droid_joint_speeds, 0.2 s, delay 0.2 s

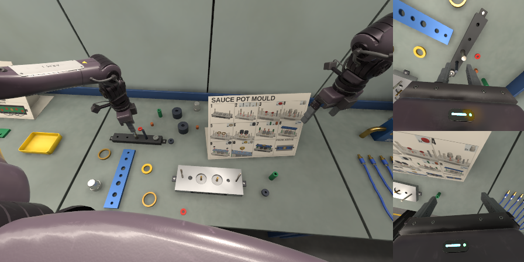R joints 116 33 -135 68 -70 31 93, 599 -329 1133, 0 0 -100, 48 -88 0, 110. L joints 99 58 -122 84 -66 8 57, 503 392 998, -1 0 -100, 86 51 -1, 38. Torso joints 878. Base. Camera 129 17 1579, 57 12 -81, 21 -98 0

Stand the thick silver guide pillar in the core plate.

[0.00, 0.00, 0.00, 0.00, 0.00, 0.00, 0.00, 0.00, -0.07, -0.03, -0.01, -0.09, 0.07, 0.01, -0.04, 0.66, 0.000, 0.000, 0.000, 0.00]
